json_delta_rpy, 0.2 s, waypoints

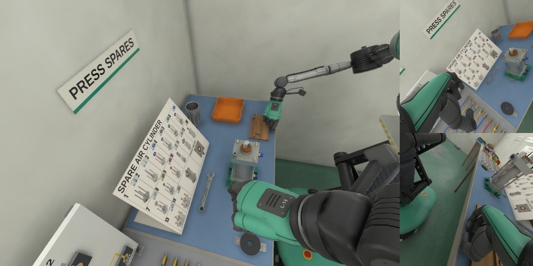R 360 -273 -4, -1 0 -100, 14 99 0, 2, tips 18 34 106, 19 58 108, 6 44 65, -10 41 58, -21 41 52. L 439 322 362, 1 0 -100, -91 42 -1, 32, tips 16 -15 108, 16 -79 108, 6 -43 74, -10 -40 66, -21 -39 59. Base. Camera 475 452 729, 25 -63 -74, -96 -26 -10

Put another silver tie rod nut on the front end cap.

{"right": {"position": {"x": 0.1, "y": 0.0, "z": 4.7}, "rotation": {"roll": -0.1, "pitch": 0.0, "yaw": 0.0}, "grip": 0.00, "thumb": {"thumb_x": 0.7, "thumb_y": 4.7, "thumb_z": -2.5}, "index": {"index_x": 0.7, "index_y": -5.2, "index_z": -2.5}, "middle": {"middle_x": 0.0, "middle_y": 0.0, "middle_z": -2.0}, "ring": {"ring_x": -0.1, "ring_y": 0.2, "ring_z": -0.6}, "little": {"little_x": 0.1, "little_y": 0.6, "little_z": -1.3}}, "left": {"position": {"x": 0.2, "y": -0.1, "z": -0.1}, "thumb": {"thumb_x": 0.0, "thumb_y": 0.1, "thumb_z": 0.1}, "index": {"index_x": -0.2, "index_y": -0.1, "index_z": 0.0}, "middle": {"middle_x": 0.0, "middle_y": 0.0, "middle_z": 0.1}, "ring": {"ring_x": 0.0, "ring_y": 0.1, "ring_z": 0.0}, "little": {"little_x": 0.2, "little_y": 0.0, "little_z": 0.0}}, "base": {"forward": 0.0, "left": -0.1, "turn_left": 0.0}}
